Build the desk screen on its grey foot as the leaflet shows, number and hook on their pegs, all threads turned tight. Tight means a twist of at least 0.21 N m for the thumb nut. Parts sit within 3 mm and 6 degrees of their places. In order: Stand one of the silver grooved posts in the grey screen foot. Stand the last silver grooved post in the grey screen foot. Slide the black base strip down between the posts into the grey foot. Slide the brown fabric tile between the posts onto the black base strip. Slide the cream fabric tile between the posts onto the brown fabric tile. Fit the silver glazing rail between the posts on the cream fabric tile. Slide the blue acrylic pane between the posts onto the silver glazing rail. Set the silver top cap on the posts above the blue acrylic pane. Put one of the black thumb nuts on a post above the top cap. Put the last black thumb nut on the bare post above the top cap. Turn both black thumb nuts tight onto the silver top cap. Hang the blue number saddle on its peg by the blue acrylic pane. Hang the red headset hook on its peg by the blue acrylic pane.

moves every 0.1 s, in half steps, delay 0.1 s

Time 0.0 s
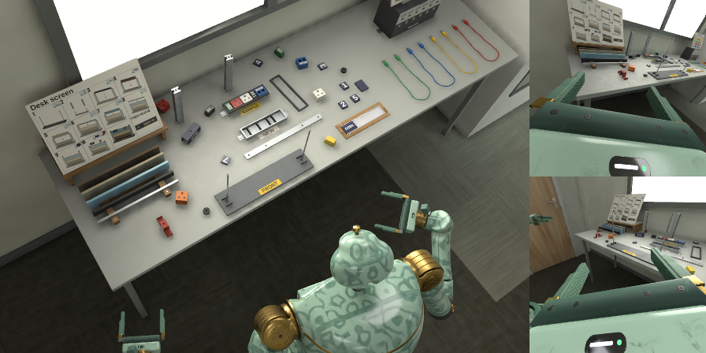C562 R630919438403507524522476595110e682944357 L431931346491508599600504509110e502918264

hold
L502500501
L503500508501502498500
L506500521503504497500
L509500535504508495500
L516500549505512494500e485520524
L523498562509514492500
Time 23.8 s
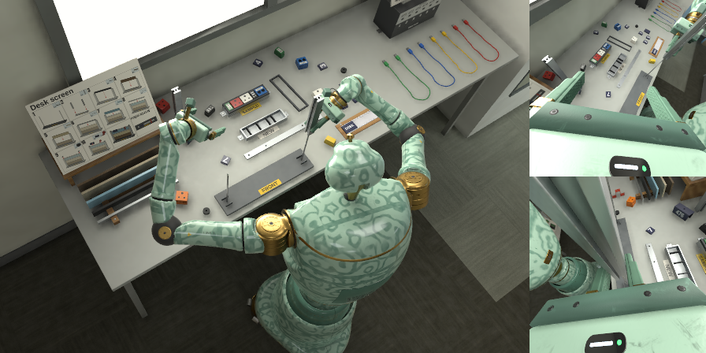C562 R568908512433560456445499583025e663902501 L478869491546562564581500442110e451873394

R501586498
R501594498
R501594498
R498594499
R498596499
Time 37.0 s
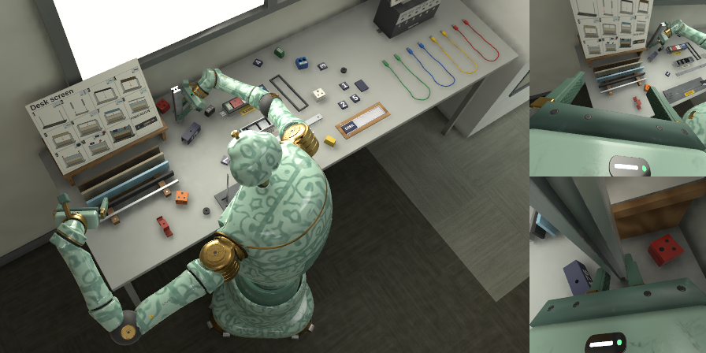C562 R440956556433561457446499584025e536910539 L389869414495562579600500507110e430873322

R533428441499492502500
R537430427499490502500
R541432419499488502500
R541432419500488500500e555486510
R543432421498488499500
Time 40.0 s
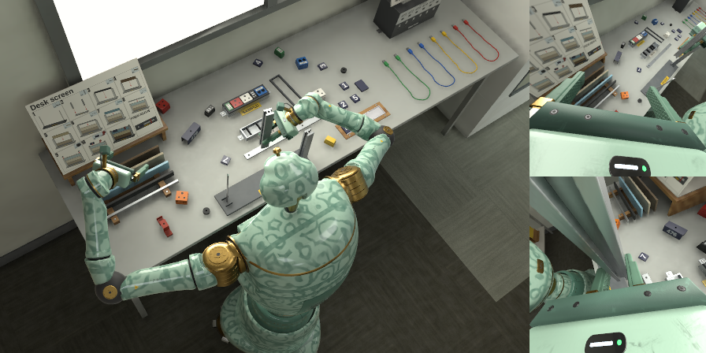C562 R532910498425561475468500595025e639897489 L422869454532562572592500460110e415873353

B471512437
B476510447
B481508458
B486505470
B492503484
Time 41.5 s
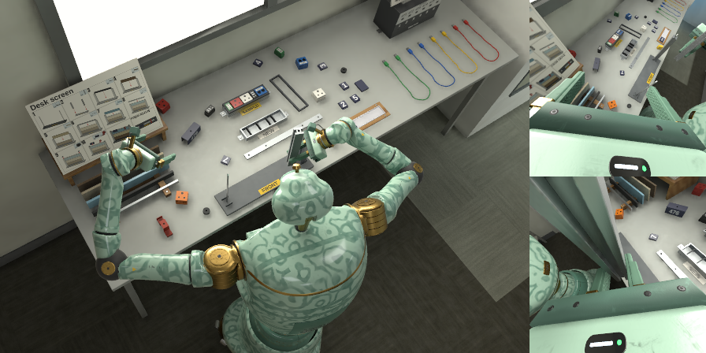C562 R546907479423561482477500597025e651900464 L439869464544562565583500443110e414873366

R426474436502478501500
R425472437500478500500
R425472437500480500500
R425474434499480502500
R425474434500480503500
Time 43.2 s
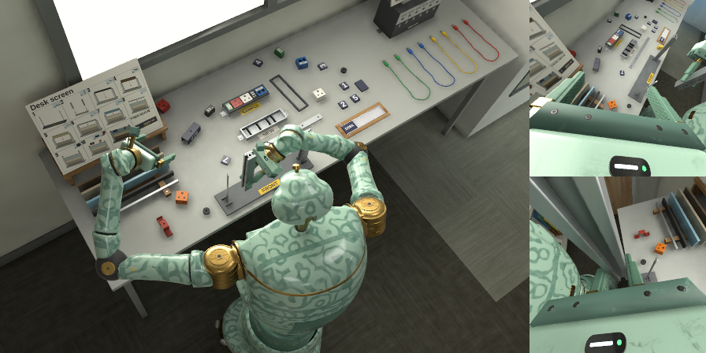C562 R509896449434560456445500583025e607899481 L439869464544561565582500443110e414873366

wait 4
R486500509
R471500525501500498500
R454500537
R448498542
R446498543
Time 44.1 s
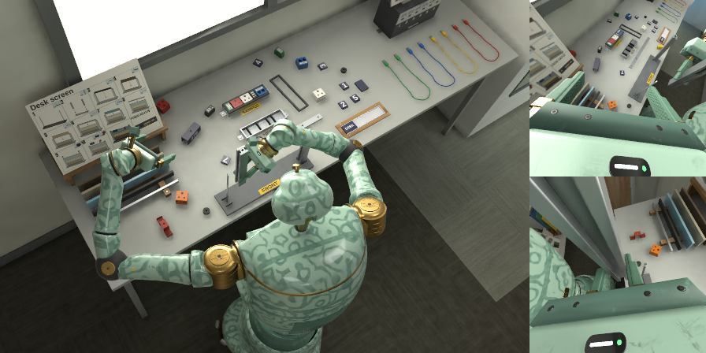C562 R501896456434561456444501583025e600896482 L439869464544562565583500444110e414873366

R452500540503502500500e456490499
R467506529e470498498
R481514515
R492516506
R499514502
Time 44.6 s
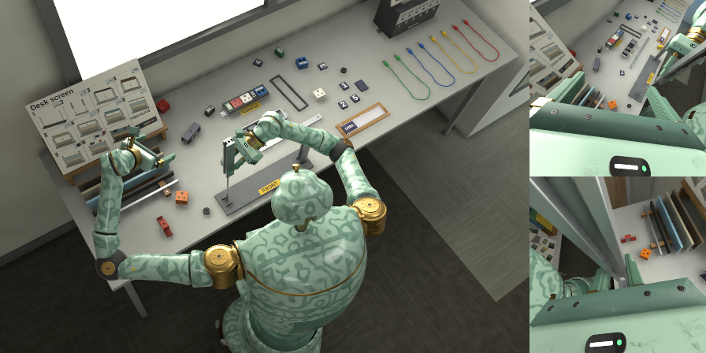C562 R493898462434562457445500583025e594896481 L439869464544562565582500443110e414874366

R500508500
hold
hold
hold
R501508498
R501520498
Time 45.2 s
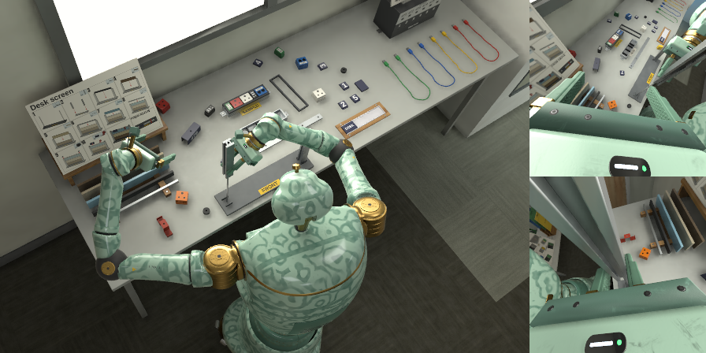C562 R493900462434562457445500584025e594897481 L439869464544561565582500443110e414874366

R501536498
R501548498
R501570498
R501584498
R501594498
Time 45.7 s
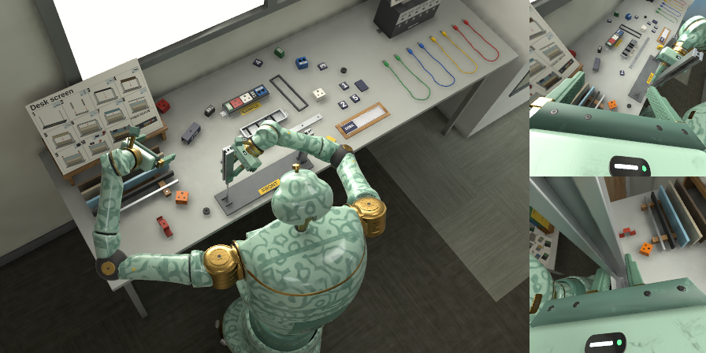C562 R493916462434562457445500583025e597905478 L439869464544562565582500443110e414874366

R500596500
R500596500
R501596498
R500594497e502544470
R500590497
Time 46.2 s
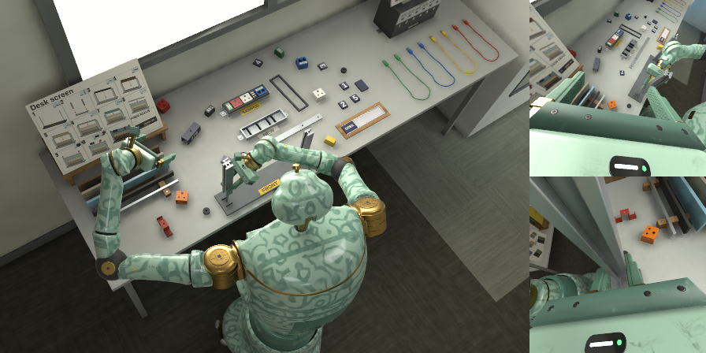C562 R493941463434561457445500583025e599916471 L439869464544562565582500443110e414874366

R500576497
R500558497
R501532498
hold
hold
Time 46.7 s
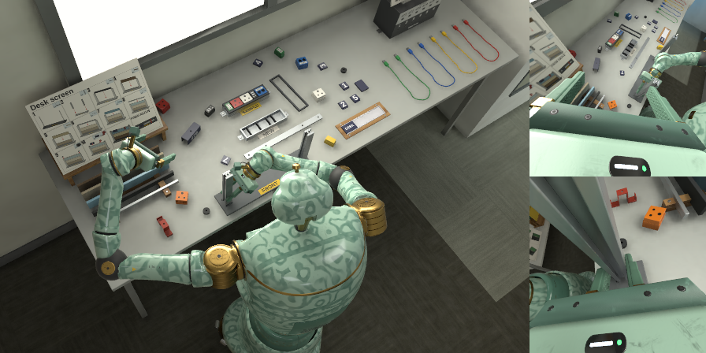C562 R493954463434561457445500584025e599921467 L439869464544562565582500443110e414874366

hold
R498500499
R498504499
R498508499
R500512497
R500512497
R500512497
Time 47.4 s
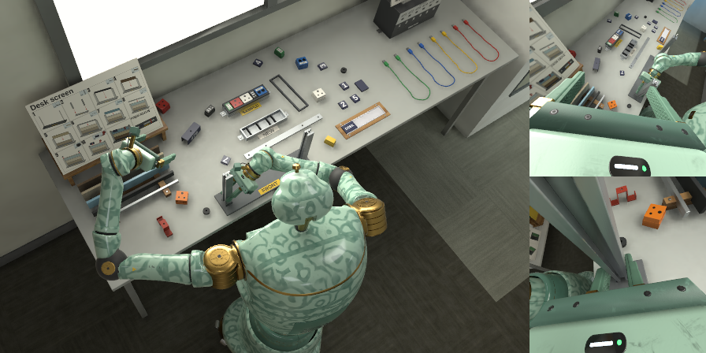C562 R493956463434561457445500584025e599922467 L439869464544562565582500443110e414874366

R500510497
R500510497
R498512496
R498516496
R500498500500500500500
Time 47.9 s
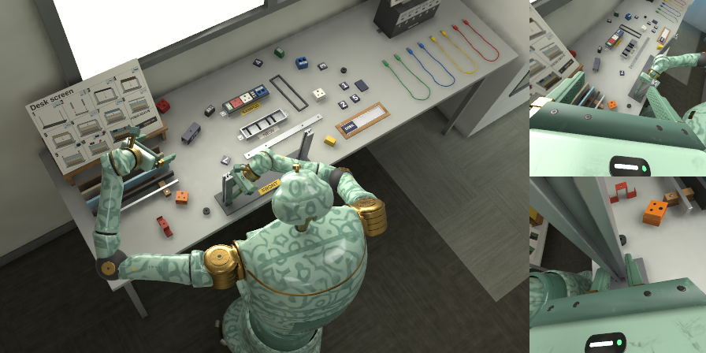C562 R493958463434561457445500584025e598922466 L440869464544561565582500443110e414873366

R500498497
hold
R500498497
hold
hold
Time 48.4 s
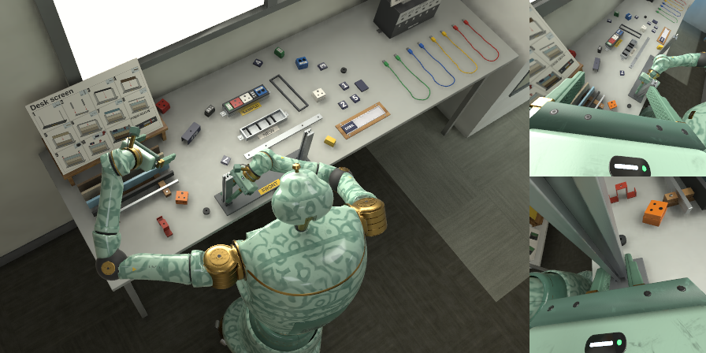C562 R493958463434562457445500584025e598922466 L439869464544562565582500443110e414874366

R500500497500498500530
hold
hold
hold
R504498501
R519488511
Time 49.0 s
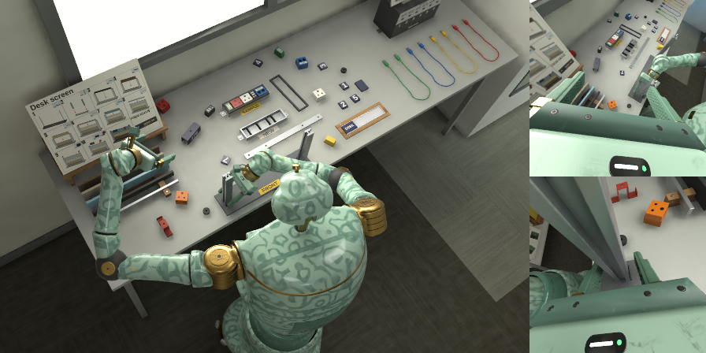C562 R493958462434561456444500583055e598922467 L439869464544561565582500443110e414874366

R536478526500502500500
R547460546500506500500
R547444562500512500500
R525430575501522498500
R500420582500532497500
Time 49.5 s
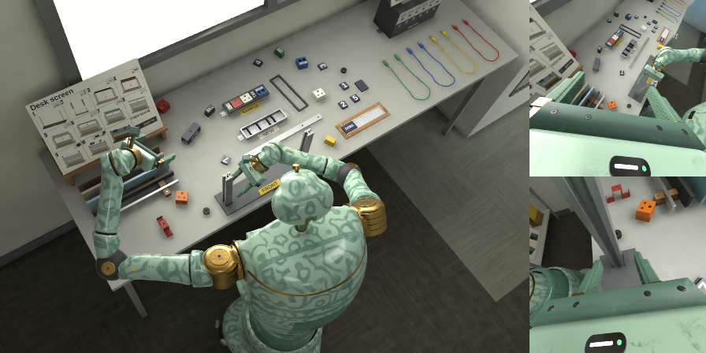C562 R502948473432562461450500587055e608917471 L439869464545561565582500443110e414874366

R482416582500536497500
R471416579501538498500
R458418567501540498500
R440422554501540498500
R423430539501538498500
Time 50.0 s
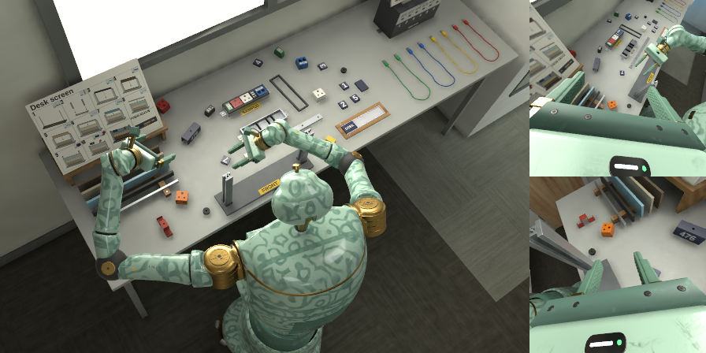C562 R495927493424563485481500598055e602907478 L439869464544562565582500443110e414874366

R414438526501536498500e419470504
R426454515501530498500
R442466508503522500500
R468480504502514501500
hold
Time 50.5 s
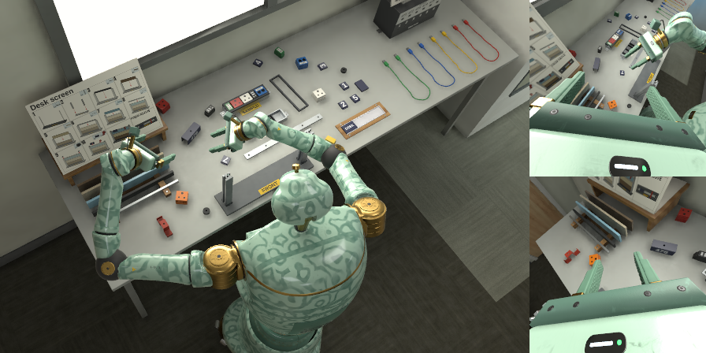C562 R477914498423564505507500600055e586900478 L439869464544562565583500443110e414873366

hold
hold
hold
B502500503
B504500509
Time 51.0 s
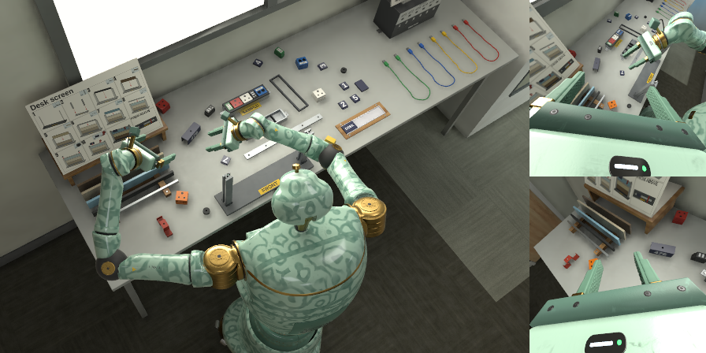C562 R477914498423564506508500600055e585900478 L439869464544561565583500444110e414874366

B507499517
B510499524
B513499530
B516499536
B519499542
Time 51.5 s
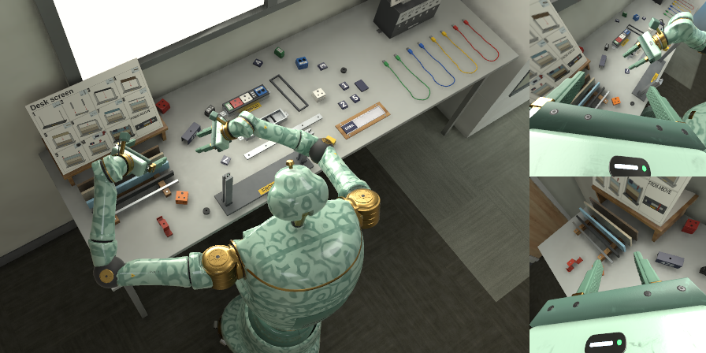C562 R463914496423564499499500600055e574900486 L429869458538561569587500451110e413874359

B521499547
B522499551
B523498554
B525498557
B526499559
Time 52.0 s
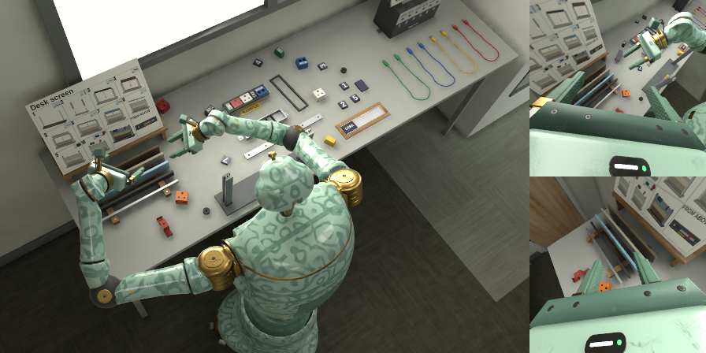C562 R437914488424564485480500598055e547900498 L411869444525561575595500469110e413873343

B526499559
B526499560
B526499559
B525499556
B523498554
